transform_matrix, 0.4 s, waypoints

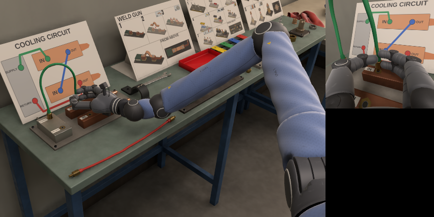R 791 -821 89, 92 -38 -10, -38 -92 -4, 2, tips 0 -16 159, 15 5 162, -15 13 161. Base. Camera 362 337 856, 7 -83 -56, -99 -11 5
matrix: 0.077 -0.385 0.920 0.791 -0.080 -0.922 -0.379 -0.821 0.994 -0.045 -0.102 0.089; gripper: 0.002; thumb: 0.000 -0.016 0.159; index: 0.015 0.005 0.162; middle: -0.015 0.013 0.161
base: 0.000 0.000 0.000

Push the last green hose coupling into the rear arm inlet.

matrix: 0.078 -0.385 0.919 0.792 -0.081 -0.922 -0.380 -0.822 0.994 -0.044 -0.103 0.077; gripper: 0.000; thumb: 0.000 0.002 0.148; index: 0.015 -0.010 0.151; middle: -0.015 -0.003 0.152
base: 0.000 0.000 -0.001
